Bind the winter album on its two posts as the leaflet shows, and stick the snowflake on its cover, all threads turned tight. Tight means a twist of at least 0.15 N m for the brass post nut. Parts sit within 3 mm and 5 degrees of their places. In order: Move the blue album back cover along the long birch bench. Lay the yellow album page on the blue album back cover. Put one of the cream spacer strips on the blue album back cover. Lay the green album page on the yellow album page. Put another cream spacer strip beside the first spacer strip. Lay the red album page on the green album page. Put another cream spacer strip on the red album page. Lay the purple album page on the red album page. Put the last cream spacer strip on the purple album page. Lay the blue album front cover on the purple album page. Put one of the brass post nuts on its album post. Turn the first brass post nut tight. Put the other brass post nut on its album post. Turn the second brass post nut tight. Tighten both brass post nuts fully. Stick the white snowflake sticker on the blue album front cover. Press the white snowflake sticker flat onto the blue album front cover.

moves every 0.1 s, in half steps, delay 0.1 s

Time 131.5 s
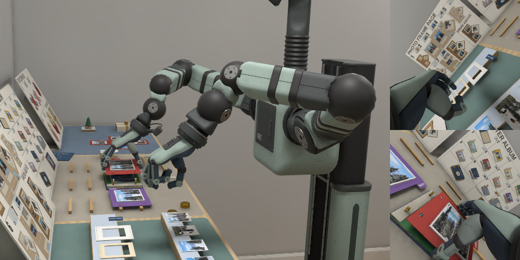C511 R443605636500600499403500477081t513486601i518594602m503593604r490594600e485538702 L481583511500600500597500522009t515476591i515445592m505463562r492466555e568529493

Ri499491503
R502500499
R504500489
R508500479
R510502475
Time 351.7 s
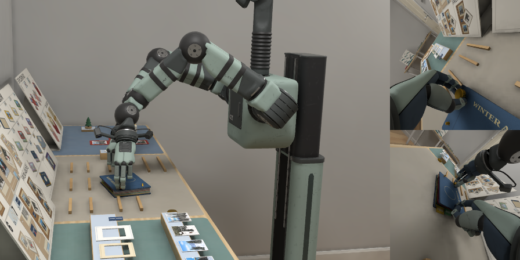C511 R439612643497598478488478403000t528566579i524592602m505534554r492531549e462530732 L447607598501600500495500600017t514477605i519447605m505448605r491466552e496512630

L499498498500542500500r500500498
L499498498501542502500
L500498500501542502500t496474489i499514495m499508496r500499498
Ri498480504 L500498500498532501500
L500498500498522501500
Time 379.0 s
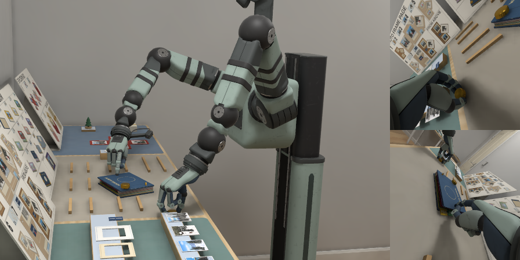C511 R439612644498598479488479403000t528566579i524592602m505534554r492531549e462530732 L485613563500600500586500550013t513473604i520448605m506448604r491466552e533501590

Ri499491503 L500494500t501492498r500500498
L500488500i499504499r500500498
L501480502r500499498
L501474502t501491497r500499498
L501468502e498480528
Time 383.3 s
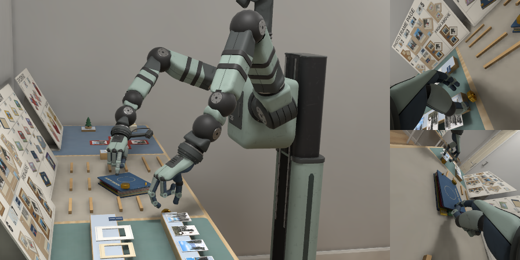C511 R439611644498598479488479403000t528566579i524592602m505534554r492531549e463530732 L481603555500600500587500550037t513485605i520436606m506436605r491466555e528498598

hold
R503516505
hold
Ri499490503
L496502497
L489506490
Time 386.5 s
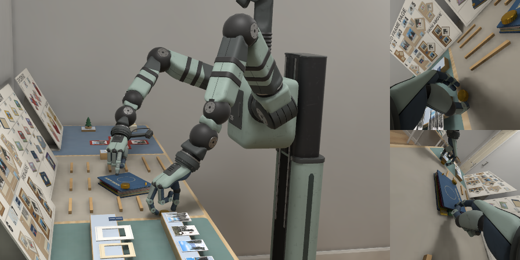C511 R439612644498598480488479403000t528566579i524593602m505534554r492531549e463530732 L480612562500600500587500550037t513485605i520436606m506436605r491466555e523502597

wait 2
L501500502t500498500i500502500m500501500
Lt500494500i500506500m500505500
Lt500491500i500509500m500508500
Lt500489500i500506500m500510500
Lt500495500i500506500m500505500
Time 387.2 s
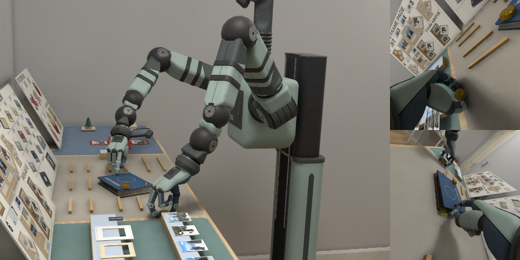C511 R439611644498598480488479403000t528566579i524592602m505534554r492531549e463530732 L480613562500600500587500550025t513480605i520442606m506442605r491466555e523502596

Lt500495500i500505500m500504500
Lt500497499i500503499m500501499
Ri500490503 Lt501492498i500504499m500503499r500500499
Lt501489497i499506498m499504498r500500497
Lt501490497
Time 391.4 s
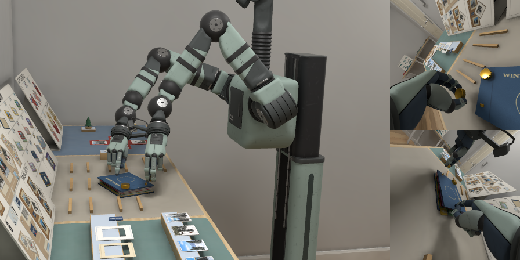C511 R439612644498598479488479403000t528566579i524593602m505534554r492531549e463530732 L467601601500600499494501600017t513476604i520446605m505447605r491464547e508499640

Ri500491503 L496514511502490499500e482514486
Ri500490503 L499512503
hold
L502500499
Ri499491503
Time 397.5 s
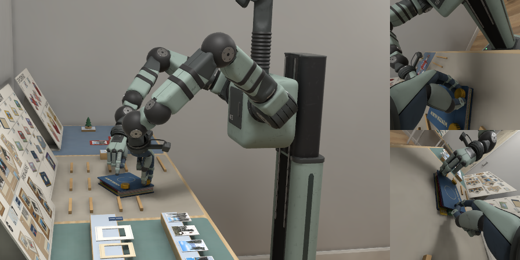C511 R439612644498598479488479403000t528566579i524592602m505534554r492531549e463530732 L464607608499600500468500405017t511475604i519446606m505446605r491464547e507515598

L504500498496614497500t502484495i499510497
L502498499498582496500t501493498i499504499m500504498
L503498501498538496500t501500500i500499500m500499500
Ri498489503
Lt501500500i500499500m500499500
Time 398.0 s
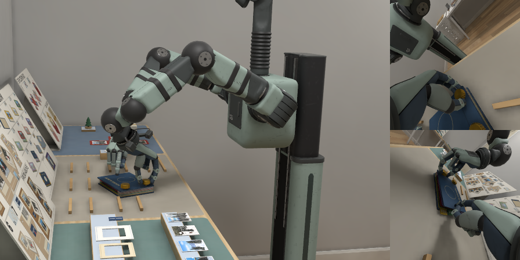C511 R439612644498598479488479403000t528566579i524592602m505534554r492531549e463530732 L464607608500600500421500438020t510478605i519445606m505445605r491464547e497519608

L502500499498500501500t501500500i500498500m500499500
Lt501501500i500497500m500498500
Lt501504500i500494500m500494500r500501501
Lt501506500i500494500m500493500r500501504
Lt501505500m500496500r500502505
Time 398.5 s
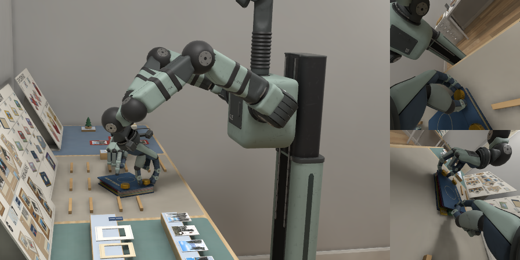C511 R439611644498598479488479403000t528566579i524592602m505534554r492531549e463530732 L464607608500600500421500438030t511482605i519440606m505439605r491465548e497519608

Lt501502500r500501505
Lr500501504
L501500502500498500500r500500503
L501500502500466500500r500500502
L501498502500422500500
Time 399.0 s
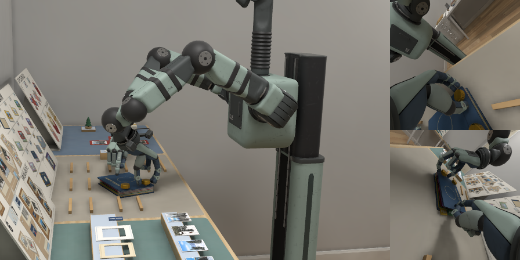C511 R439612644498598479488479403000t528566579i524592602m505534554r492531549e463530732 L464607608500600499427500432033t512484605i519438606m505438606r491466555e498519606

L502498499503394501500
L502498499503388501500
L500498500502386499500
L501498502500386500500e571464464
L501500502500386500500
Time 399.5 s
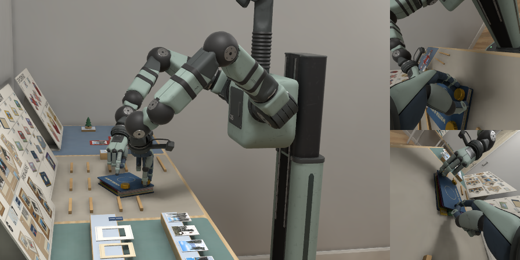C511 R439612644498598479488479403000t528566579i524592602m505534554r492531549e463530732 L464607608501600500519500402033t512484605i519438606m505438606r491466555e516510593

L501500502501386502500
Ri499489504 L499498503501386502500
L499498503500386500500
L498500501500386500500
Ri499490503 L498500501500384500500e487466557
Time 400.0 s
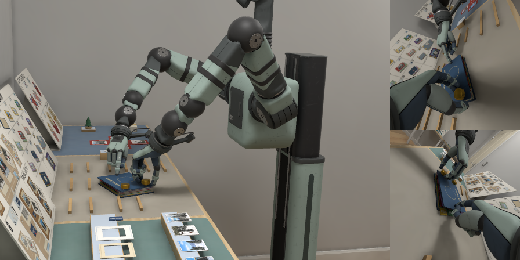C511 R439611644498598479488479403000t528566579i524592602m505534554r492531549e463530732 L464607608501600500594499466033t512484605i519438606m505438606r491466555e527501595

Ri499491503 L498498501500390500500e478476555
L499498503501400502500e467488547
L498498501499408503500e452498556
Ri499491503 L498500501500410500500
L498500501500410500500
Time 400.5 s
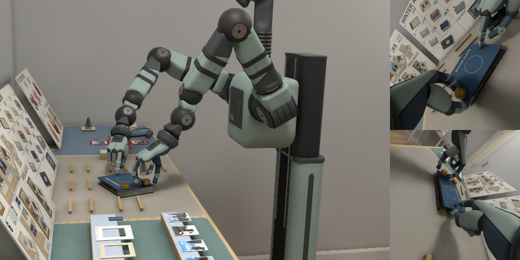C511 R439612644498598479488479403000t528566579i524593602m505534554r492531549e463530732 L464607608500600500585500553033t512484605i519438606m505438606r491466555e517497611

L499500503500404500500
Ri499491502 L501500502500394500500
L500500500500386500500e449534560
L500500500502384499500
Ri499489503 L501502502502412499500
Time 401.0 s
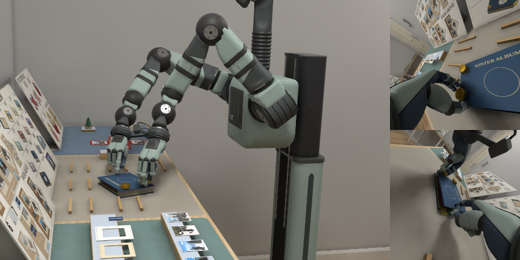C511 R439612644498598480488479403000t528566579i524593601m505534554r492531549e463530732 L464606608500600500505500600033t512484605i519438606m505438606r491466555e504503631

L501500502500458500500
Ri499488503
hold
R503516505 Lt500499500i500501500m500501500
R503516505 Lt500495500i500505500m500504500
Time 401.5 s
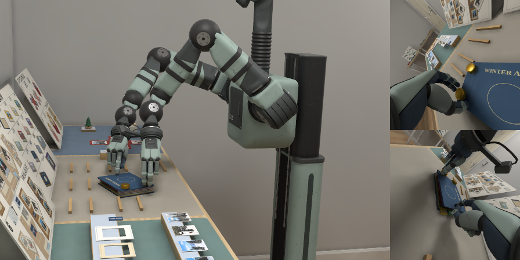C511 R439612644498598479488479403000t528566579i525592601m505534554r492531549e463530732 L464607608500600500487500599033t512484605i519438606m505438605r491466555e502505632

Ri498489504 Lt500492500i500508500m500508500
Lt500489500i500510500m500510500
Lt500495500i500506500m500506500
Ri498488504 Lt500499499i500503499
Lt501492497i499506498m500503498
Lt502484495i499509497m500506497r500500498
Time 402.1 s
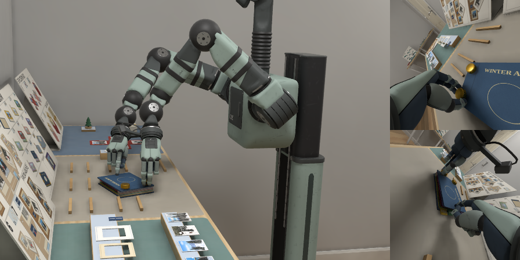C511 R439612644498598479488479403000t528566579i524592602m505534554r492531549e463530732 L464607608500600500487500599019t512477604i520445606m505447605r491466555e502505632

Lt502480494i499511497m500508496
Ri499488503 L500500500500528500500r500500497
L499500498500574500500
L501500497500606500500r500500498
L502500499500614500500r500500498
L500500500499608503500
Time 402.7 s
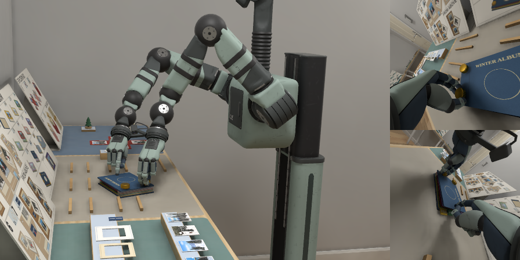C511 R439612644498598479488479403000t528566579i524592602m505534554r492531549e463530732 L464607608501600500541500591017t512476604i521445606m505447605r491466551e509499626

L500500500499598503500t502482494i498511496r500500498e549486412
L501498502500590500500
L501500502500590500500r500499498e554500412
L500500500500594500500e549508426
Ri498489503 L501498502498596501500
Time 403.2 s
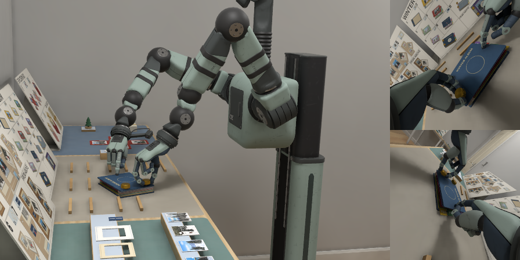C511 R439611644498598479488479403000t528566579i524591602m505534554r492531549e462530732 L464607608500600500596500528017t513475604i521445605m505447605r491466549e523497604

Ri498490503 L501498502498602501500
L501498502500606500500r500499499
L501498502498612501500
R502516508 L501498502498616501500
L501498502498616501500
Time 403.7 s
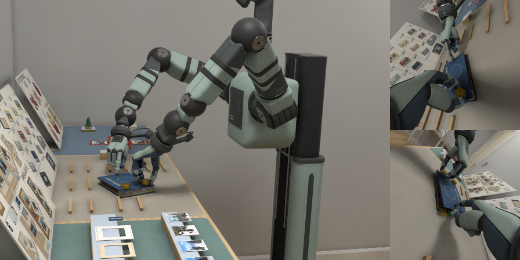C511 R439612644498598479488479403000t528566579i524592602m505534554r492531549e462530732 L464607608500600500579500438017t513475604i521445605m505447605r491464547e526506589

L503498501500616500500
L504498500499614498500
L504498500499616498500
L504498500497616499500
L504498498497616499500
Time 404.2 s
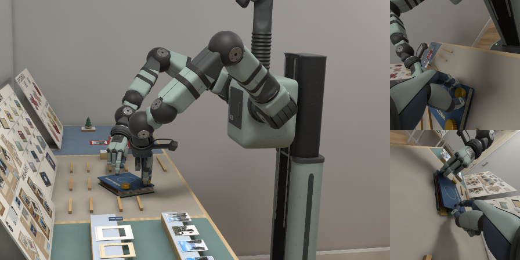C511 R439612644498598479488479403000t528566579i524592602m505534554r492531549e463530732 L463607608500600500486500401017t512475604i521445605m505446605r491464547e509515596

L504498500497614499500
L504498500499598498500t502489497i498507498m500506498
Ri498489504 L504498500499554498500t501498500i500501500m500501500
R503514507 L505498497499518498500t501500500i500499500m500499500
hold
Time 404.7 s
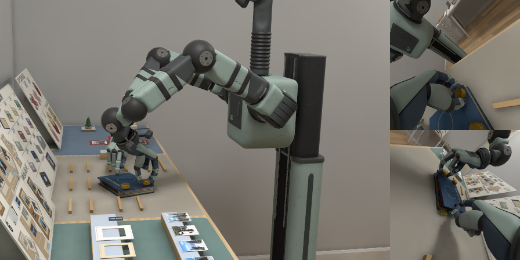C511 R439612644498598479488479403000t528566579i524593602m505534554r492531549e463530732 L463607608500600500421500439019t512477605i521445606m505446606r491464547e498519608

R503516505i499489503 Lt500500499i500498500m500499500
Ri499490503 Lm500499499
L501500502t500503499i500495500m500496499
Ri499489503 Lt501506500i500494500m500493500r500501503
Lt501506500r500501504
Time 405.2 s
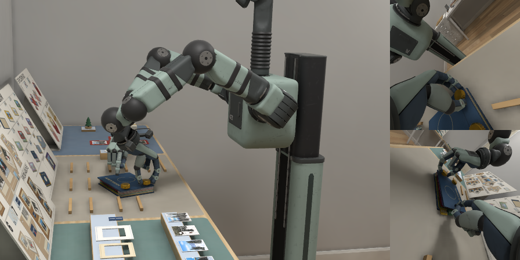C511 R439612644498598479488479403000t528566579i524593602m505534554r492531549e463530732 L464607608500600500421500439025t511479604i521441605m505442605r491464547e498519608

Lt501503500i499498500m500497500r500501505
L501500502500482500500t501501500r500501505
L501500502500440500500m500501500r500501504
L502498499500402500500
L502498499501386502500
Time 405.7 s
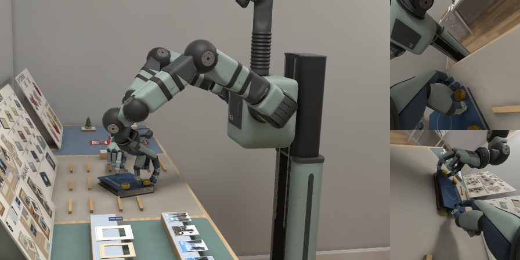C511 R439612644498598479488479403000t528566579i525593602m505534554r492531549e463530732 L464607608500600500441500419033t513484604i520438605m505438605r491466555e504517600

L503498501501384502500
L501498502503386501500e576470450
Ri499489503 L498498501502386499500
L498500501500386500500
L501500502500386500500
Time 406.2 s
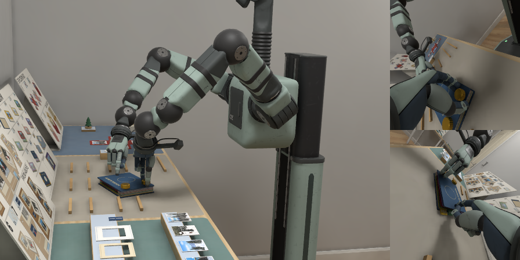C511 R439612644498598479488479403000t528566579i524592602m505534554r492531549e463530732 L464607608501600500541500409033t513484604i520438605m505438605r491466555e523508589

Ri499489503 L501498502501386502500
L499498503501388502500
L498500501500386500500e497466544
L498500501500388500500e478474551
L498498501500398500500e468486544
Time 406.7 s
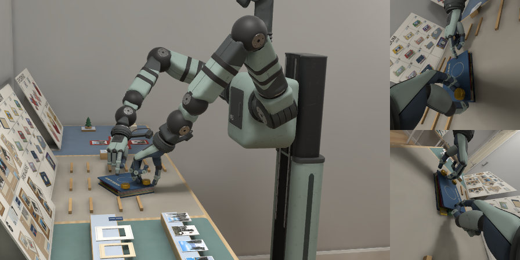C511 R439612644498598479488479403000t528566579i524592602m505534554r492531549e463530732 L464607608501600500599499489033t513484604i520438605m505438605r491466555e527500596

L498498501500408500500e450488562
Ri499488504 L498498501500412500500
L499500503500412500500
L499500503500406500500
L499500503500398500500
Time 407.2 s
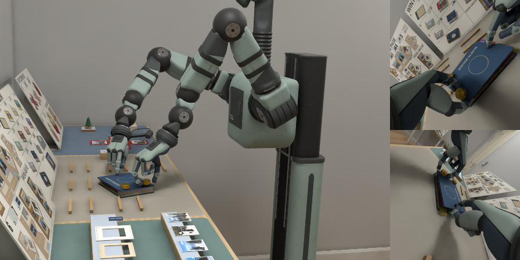C511 R439612644498598479488479403000t528566579i524593602m505534554r492531549e462530732 L464607608501600500575499566033t513484604i520438605m505438605r491466555e513497619

L498500501500388500500
L500500500500384500500e450538548
L501500502500394500500
L503500501500436500500
Ri498488503 L503500501500476500500
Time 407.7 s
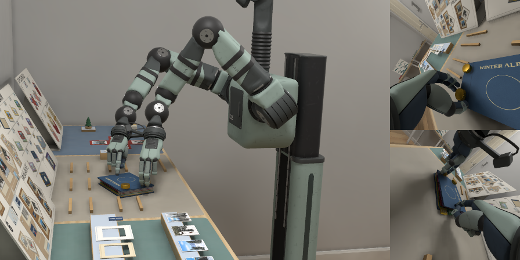C511 R439612644498598479488479403000t528566579i525593602m505534554r492531549e463530732 L464607608500600500491500600033t513484604i520438605m505438605r491466555e502505632

hold
Ri498488503
hold
L499502498
Ri498488504 Lt500499500i500502500m500502500
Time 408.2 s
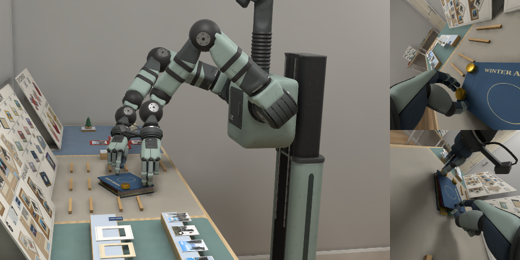C511 R439612644498598479488479403000t528566579i524593602m505534554r492531549e463530732 L464607608500600500487500599033t513484604i520438605m505438605r491466555e501505632

L500502500t500495500i500506500m500506500
L500500500501500502500t500492500i500509500m500509500
L500500500t500490501i500506500m500505500
Lt500492501i500506500m500505500
Lt500499499i500503499m500502499
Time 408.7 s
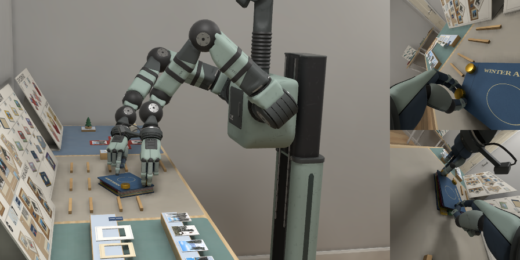C511 R439612644498598479488479403000t528566579i524593602m505534554r492531549e463530732 L464607608499600500487500599020t513477605i520445606m505445606r491466555e501505631

Lt501492497i499507498m500505498r500500499
Lt502485494i498509496m500508496r500500497
Ri499487503 L501500502500512500500t502483494i498510497m500508496
L500500500500552500500t502482494i499511497m500509497
L500498500500592500500i499511497r500500498
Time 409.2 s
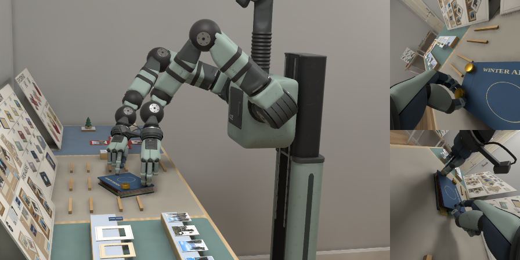C511 R439612644498598479488479403000t528566579i524592602m505534554r492531549e463530732 L464607608500600500502500600017t513476604i520446605m505447605r491466552e503503631

L500498500498612501500t501486496i499509498m499508498r500500498
L500500500498612501500t501484495i498510497m499509497r500500498
L501500502499604503500t501483495r500500498
L501498502501598502500r500499498e555490403
L501500502500594500500t500488497i499508498m500506498r500499498e553496417
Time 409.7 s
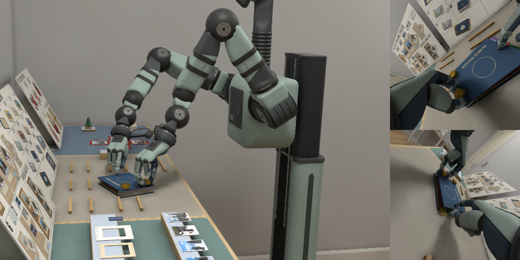C511 R439611644498598479488479403000t528566579i524592602m505534554r492531549e462530732 L464607608500600501583500556017t513477604i520446606m505447605r491466549e516497614

L501500502498594501500t501486496m500507497e550504423
L500498500498594501500t500488497r500499499
L500498500498598501500t501486496i498510497m500508497r500499499
L501498502498604501500t500489497i498508497m500506497
L501500502498612501500t501487496i498509497m500507497r500499499
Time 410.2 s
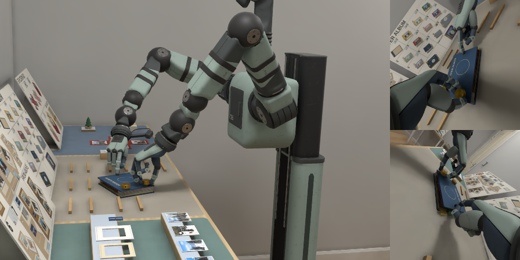C511 R439611644498598479488479403000t528566579i524592602m505534554r492531549e462530732 L464607608500600500596500474017t513476604i520446606m505447605r491465547e528502593

L501500502498616501500t501485495i498510496m500508496
Ri499490503 L500502500498616501500t501483494i498509497m500509496
Ri499493502 L500500500498616501500m500507497
Ri500495502 L500498500498614501500
R503516505 L501498502500616500500t500486495
